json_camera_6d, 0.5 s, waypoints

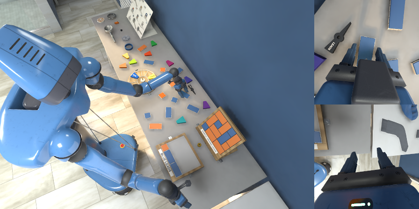R 149 524 1046, 48 59 65, 53 40 -75, 59. L 228 -91 1604, 44 70 56, -59 70 -41, 59. Base. Camera 2178, -2 -51 -86
{"right": {"position": [0.149, 0.524, 1.046], "rotation": [0.702, -0.703, 0.116, 0.525, 0.401, -0.751], "gripper": 0.059}, "left": {"position": [0.228, -0.091, 1.604], "rotation": [0.676, 0.150, -0.722, -0.589, 0.699, -0.406], "gripper": 0.059}, "base": [0.000, 0.000, 0.000]}

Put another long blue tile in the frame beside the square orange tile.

{"right": {"position": [0.149, 0.524, 1.046], "rotation": [0.702, -0.703, 0.116, 0.525, 0.401, -0.751], "gripper": 0.059}, "left": {"position": [0.227, -0.091, 1.604], "rotation": [0.680, 0.145, -0.719, -0.582, 0.703, -0.409], "gripper": 0.035}, "base": [0.000, 0.000, 0.000]}
